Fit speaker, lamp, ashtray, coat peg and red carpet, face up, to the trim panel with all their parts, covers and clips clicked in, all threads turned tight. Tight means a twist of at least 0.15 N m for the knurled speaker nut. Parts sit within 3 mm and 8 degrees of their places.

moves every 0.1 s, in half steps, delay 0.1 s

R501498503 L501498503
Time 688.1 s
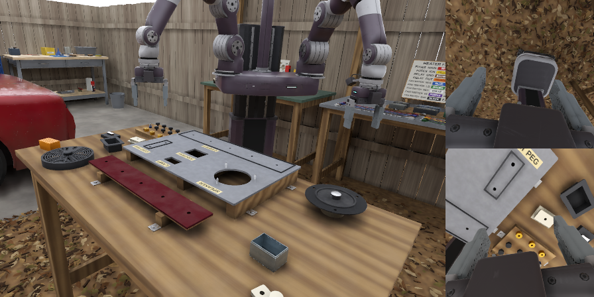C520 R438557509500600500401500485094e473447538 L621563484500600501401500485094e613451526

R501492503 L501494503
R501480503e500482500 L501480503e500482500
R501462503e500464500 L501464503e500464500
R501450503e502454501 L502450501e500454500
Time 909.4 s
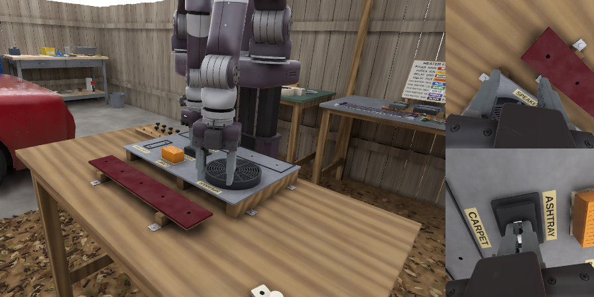C520 R482586479500600500432500427011e482459481 L499573394500600500403500523055e510452420

R501474498
R500476500
R502486501
hold
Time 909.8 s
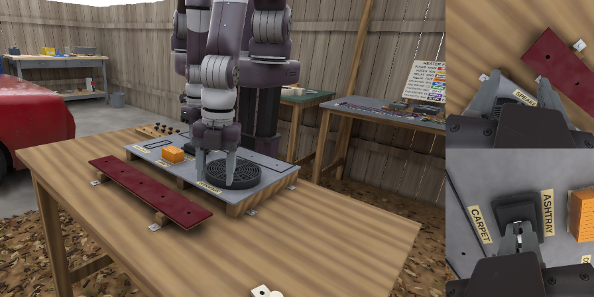C520 R482582479500600501432500427011e481455482 L499573394500600500403500523055e510452420

R500496500
hold
hold
R502502501
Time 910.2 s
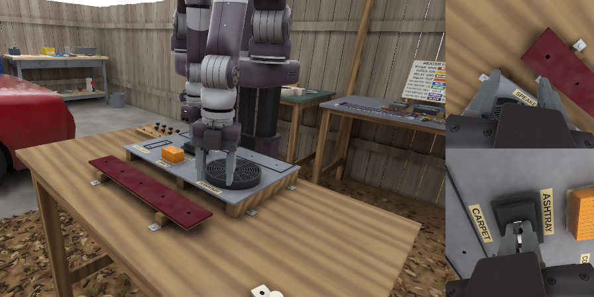C520 R482582479500600501432501427011e481455482 L499573394500600500403500523055e510452420

R501506503
R499508502
R500508500
R502508501
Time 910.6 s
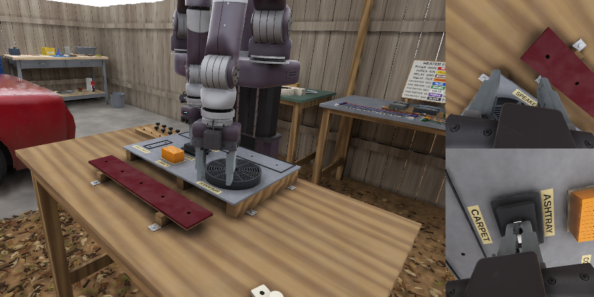C520 R482583479500600500432500427011e481456481 L499573394500600500403500523055e510452420

R502508501
hold
R500500500
hold
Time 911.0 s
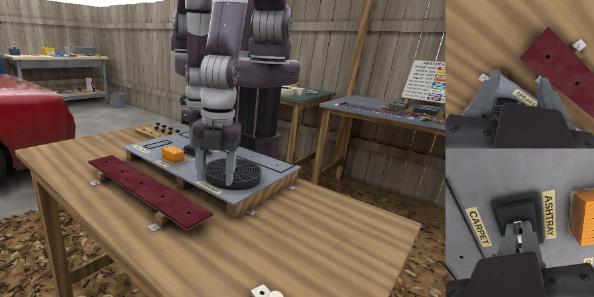C520 R482585479500600500432500427011e482458481 L499573394500600500403500523055e510452420

hold
R502506501
R501514503
R500518500
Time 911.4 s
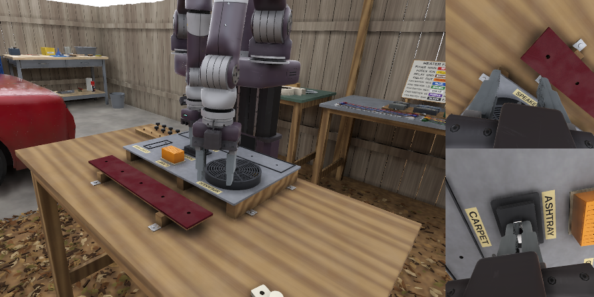C520 R482586479500600500432500427011e482458481 L499573394500600500403500523055e510452420

R500522500
R500524500
hold
hold
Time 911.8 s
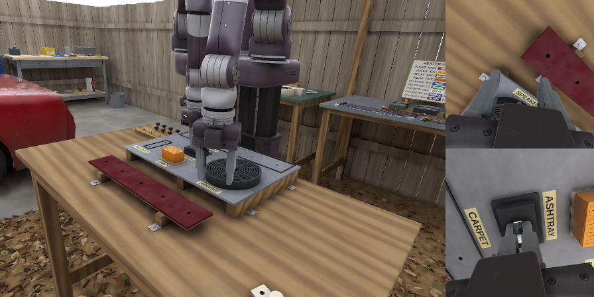C520 R482586479500600500432500427011e482459480 L499573395500600500403500523055e510452420

R500518500
R500510500
R500502500
R500496500
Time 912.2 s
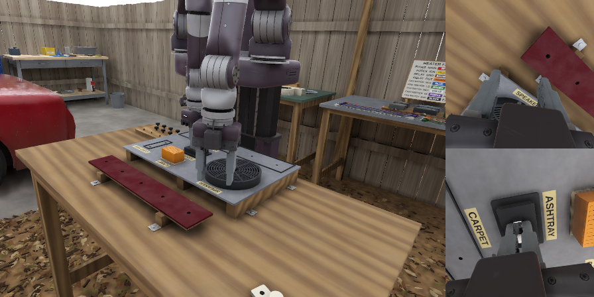C520 R482586479500600500432500427011e482459481 L499573394500600500403500523055e510452420

hold
hold
R500494500500500500512
hold
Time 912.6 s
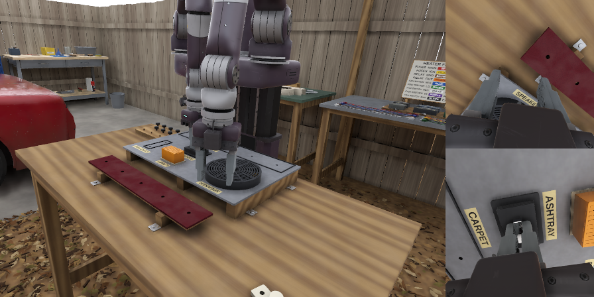C520 R482586479500600500432500427011e482458481 L499573394500600500403500523055e510452420

hold
hold
R500496504
R501476503
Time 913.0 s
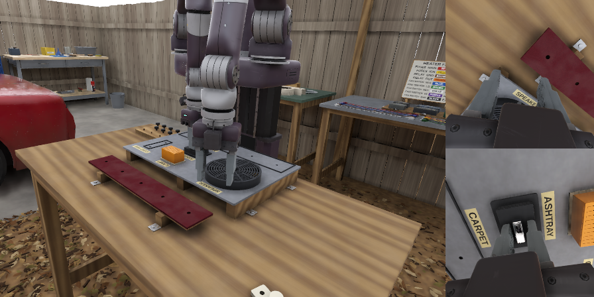C520 R482585479500600500432500427023e482458481 L499573394500600500403500523055e510452420

R499454502
R499446504
R500452504
R500472504
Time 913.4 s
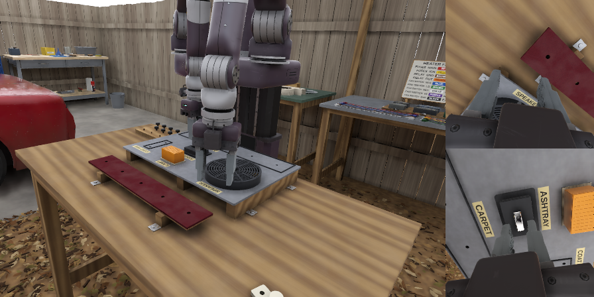C520 R482575479500600500432500427023e481448485 L499573394500600500403500523055e510452420

R501490503
hold
hold
hold
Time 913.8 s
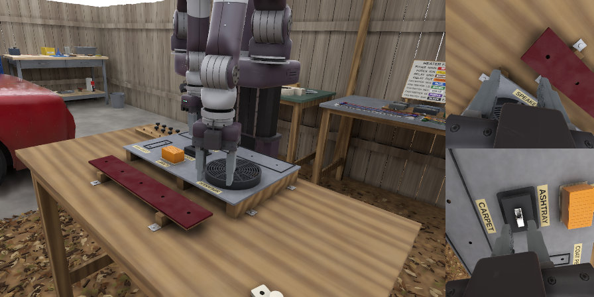C520 R482574479500600500432500427023e481447486 L499573394500600500403500523055e510452420

R499498504
B500504500
B500514500
B500528500
B499542501
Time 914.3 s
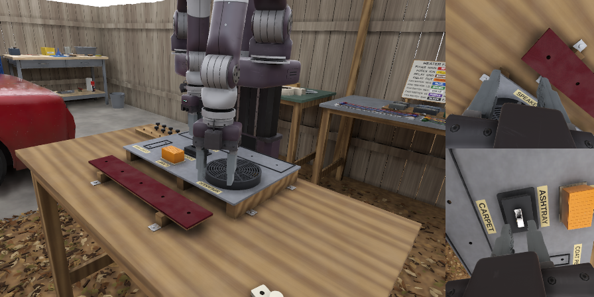C520 R484574477500600500432500427023e485447482 L501573393501600500403501523055e514452416

B499551501
B499553501
B499551501
B499542501
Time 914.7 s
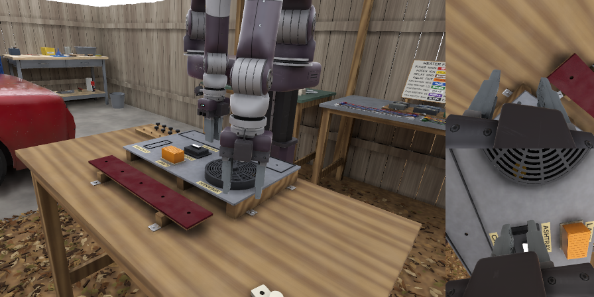C520 R501574462500600501432500427023e501447467 L518573377500600500403500523055e530452402

B500531501
B500515500
hold
hold
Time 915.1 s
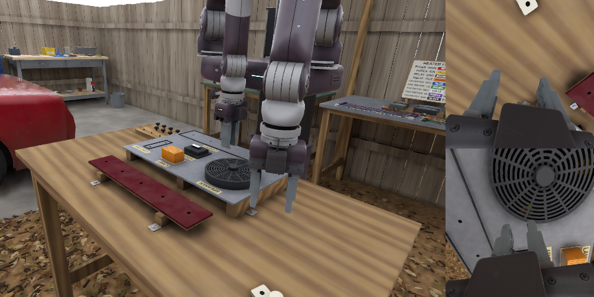C520 R509574454499600501432500427023e506447461 L526573370500600500403500523055e536451397

hold
hold
hold
hold
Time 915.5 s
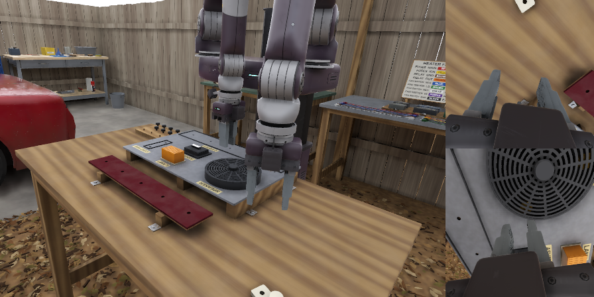C520 R508574455500600500432500427023e507447462 L525573371500600500403500523055e536452396

hold
R498500506498500499500
hold
hold
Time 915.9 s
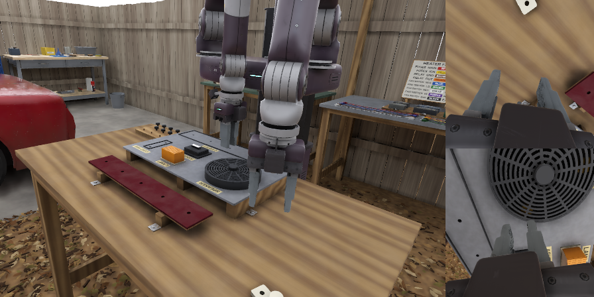C520 R508574455500600500432500427023e507447462 L526573370500600500403500523055e536452396

R478498513500508500500 L502506484500504500491
R452498524500516500500e459498488 L502516462500508500500e501512492
R426498535500524500500 L499526442500514500500e507542472
R410500544500530500500 L499532426500518500500e506556464
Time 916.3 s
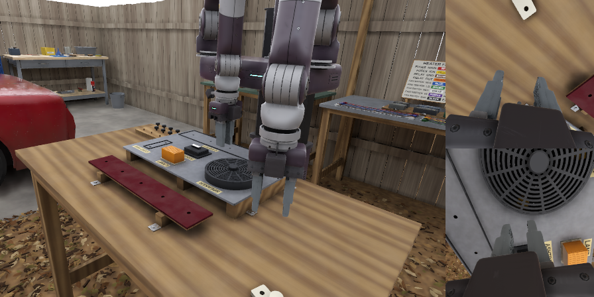C520 R502574458500600500426500432023e498446460 L526575365500600500404500527046e537457393

R402500552500532500500 L500536418500518500500
R403496556499534502500 L501536416498520499500
R406496564499536502500 L503536422497520501500
R409498567501536503500 L504534431497516501500
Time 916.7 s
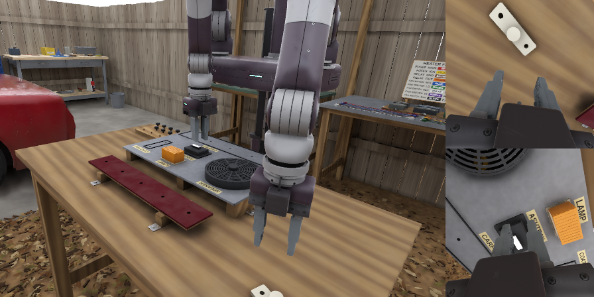C520 R481574468501600500412501452023e476447464 L526584347500600501409500540046e539472385

R412498575501538503500 L503532449497512501500
R417498579501538503500 L501528470
R425498586501540503500 L499516487498502499500
R429498592501540503500 L499504497498502499500
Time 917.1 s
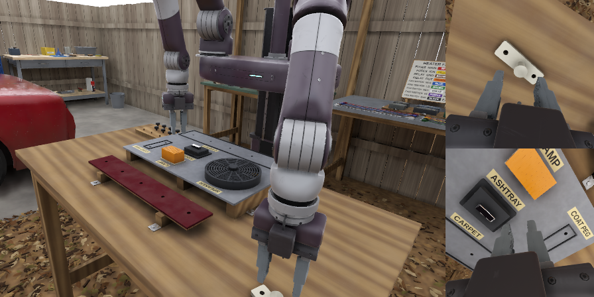C520 R463573483501600499403501477023e453447479 L526591337500600501412499547046e540483383

R437498600501540503500
R445498601501540503500
R454498605502540501500 L501496503
R462498607504538501500
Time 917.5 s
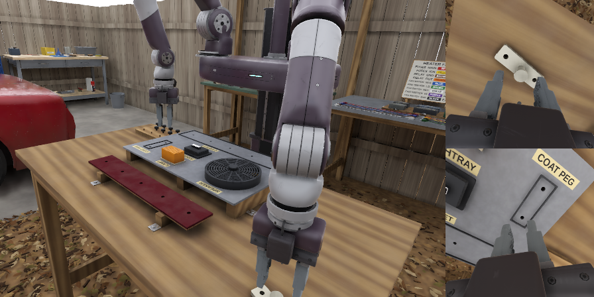C520 R450573503501600499400501507023e437447504 L526591337500600501412500547046e540483383

R470498613504538501500e470500630 Le500504500
R478498614502538501500
R485498614502536501500
R491500615504534501500
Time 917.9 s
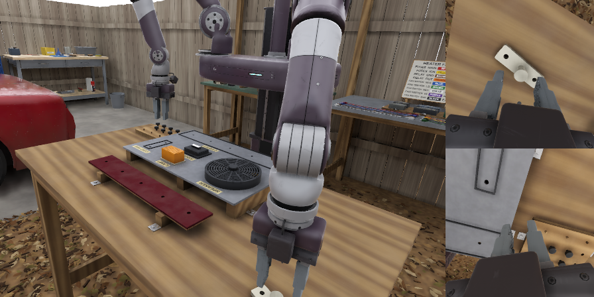C520 R444573527501600498406501534023e434446533 L526591337500600501412500547046e540483383

R495498610504534501500
R497498604502532501500
R500498586502526501500
R501498563503518499500
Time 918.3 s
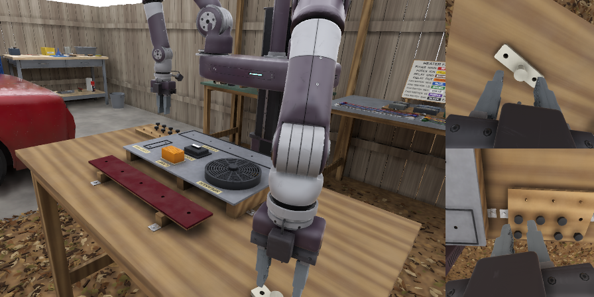C520 R443573549500600499416500555023e441446553 L526591337500600500412500547046e540483383

R500498532
hold
hold
hold
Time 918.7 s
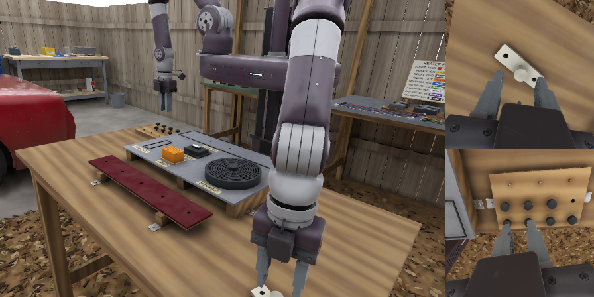C520 R443573555500600500419500559023e442445556 L526591337500600500412500547046e540483383

hold
hold
Re509500493 L501508503
L499518502
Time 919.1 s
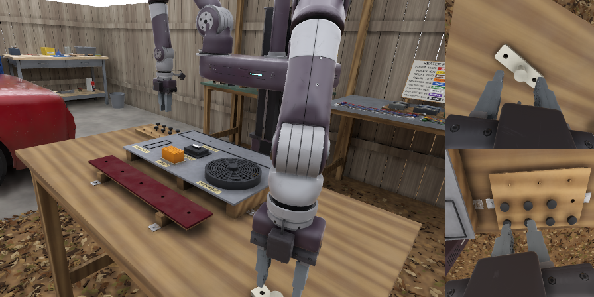C520 R443573555500600500419500559023e443445555 L526591337500600500412500547046e540484383

L499524502500498500500
L500520500
L501524503
R501500503 L502520501
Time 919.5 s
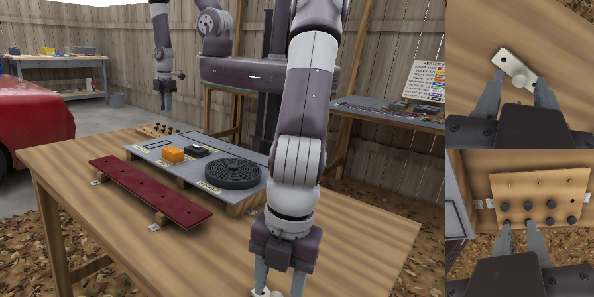C520 R443573555500600500419500559023e444445555 L526596337500600500412500547046e540489383

L501512503
L502502501
hold
hold
L502498501500500500460
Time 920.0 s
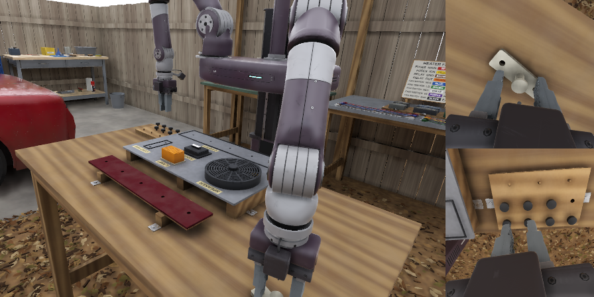C520 R442573555500600500419500559023e444445555 L526598338500600500412500547046e540490383

L502498501500500500460
L502498501500500500469
hold
L501494503
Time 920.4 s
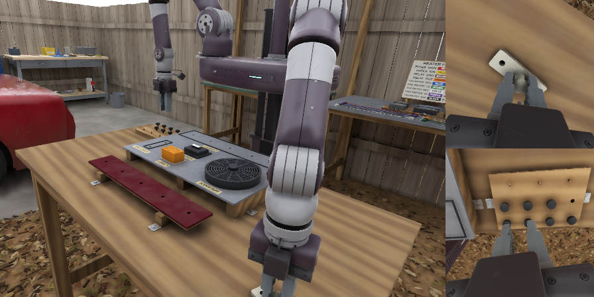C520 R442573555500600500419500559023e444445555 L526598337500600500412500547020e540490383

L501474503
L497452507499502502500
L486438531500508500500
L473436558500514500500
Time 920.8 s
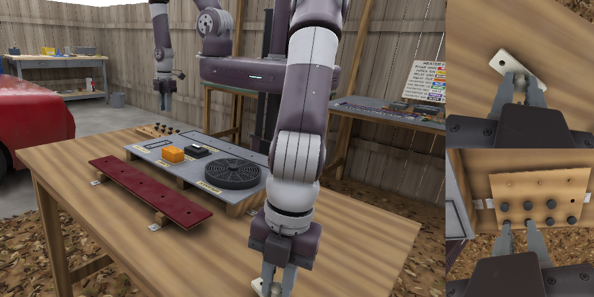C520 R443573555500600500419500559023e444445555 L525590340500600499413500549020e539480384

L461450581501518498500
L456464594503520499500
L455478598502522501500
L454482600502524501500
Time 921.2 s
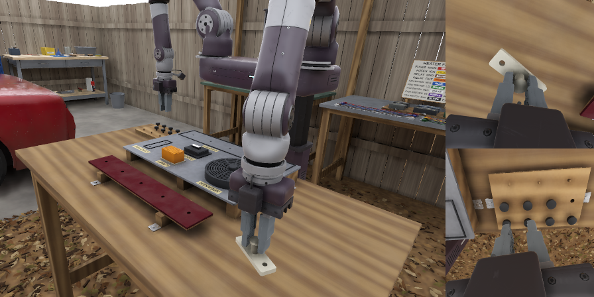C520 R442573555500600500419500559023e444445555 L515582358500600499420501561020e531466392

L454484600502524501500
L453484602502522501500
L454486600502522501500
L453486602502524501500
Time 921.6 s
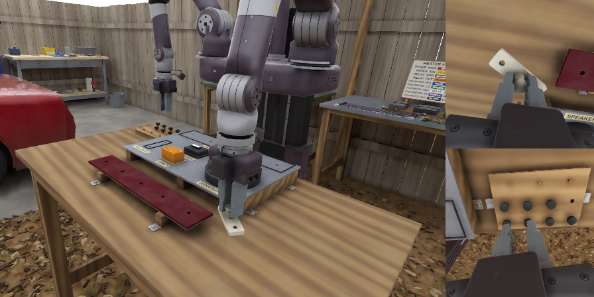C520 R442573555500600500419500559023e444445555 L505579378500600499432501573020e522458402

L454484600502524501500
L454484600502524501500
L454486600503522499500
L452486599502522501500
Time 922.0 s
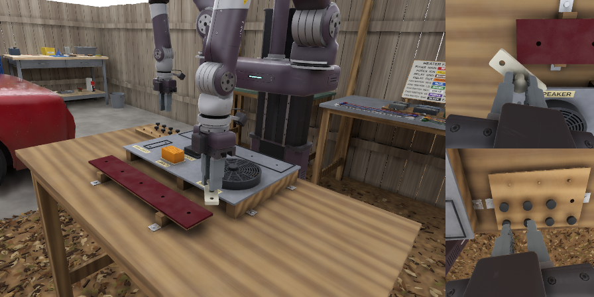C520 R442573555500600500419500559023e444445555 L495576399501600499445501583020e513453415

L452484599502524501500
L454484600504524501500
L455484603504524501500
L456484601502522501500
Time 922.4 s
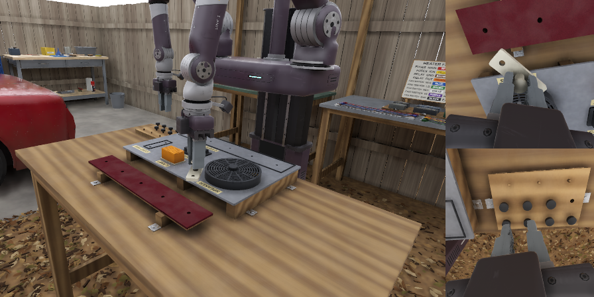C520 R442573555500600500419500559023e444445555 L485573420500600499460501591021e506449430

L454484600502522501500
L451484601502524501500
L452484599502524501500
L454484600503524499500
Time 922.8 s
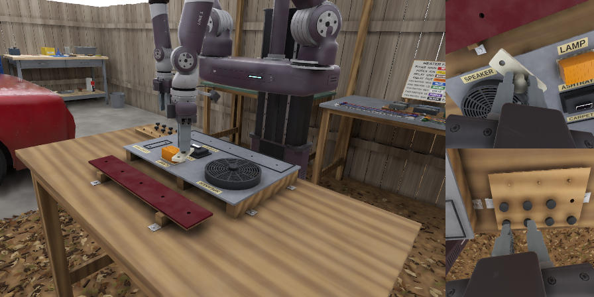C520 R442573555500600500419500559023e444445555 L474569440500600499475501597021e501448446

L454484600503522499500
L452484599502522501500
L454484600502522501500
L454484600502524501500
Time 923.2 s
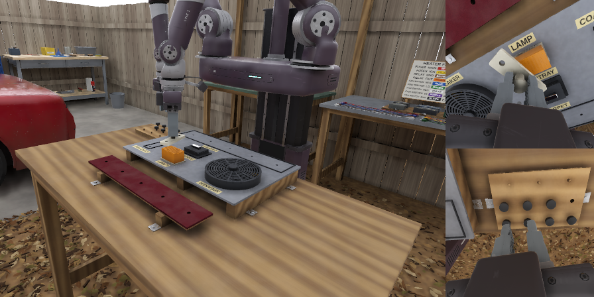C520 R442573555500600500419500559023e444445555 L464566461501600499491501600021e499448460

L454484600502524501500
L454486600502522501500
L451492601502522501500
L454504596502522501500
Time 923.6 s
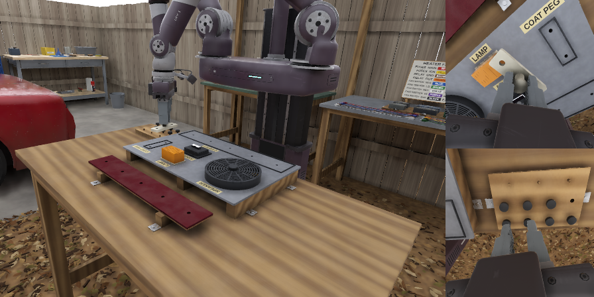C520 R442573555500600500419500559023e444445555 L454564482501600499508501600021e497452472

L461532581502520501500
L470556565502516501500
L484566541501510503500
L493562517
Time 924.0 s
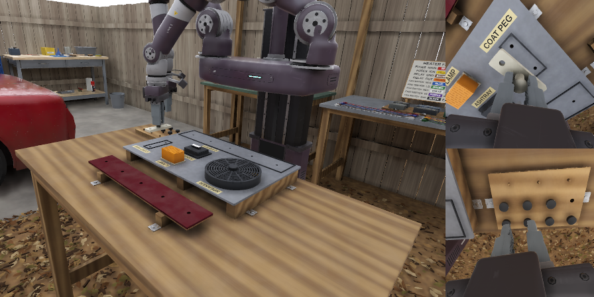C520 R442573555500600500419500559023e444445555 L447574495501600499519501598021e492465480

L500554504
L503542499
L503522499
L501508498
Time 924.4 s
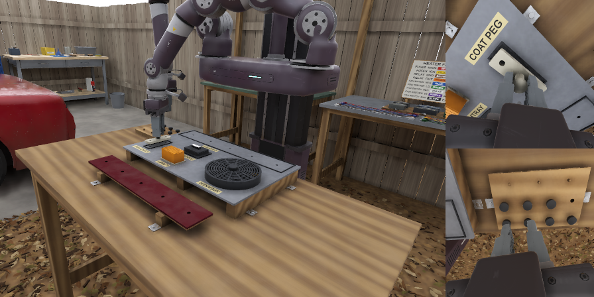C520 R442573555500600500419500559023e444445555 L447583496500600500519500598021e491473481

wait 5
L503498499
hold
hold
L503504497
L503510497500502500500
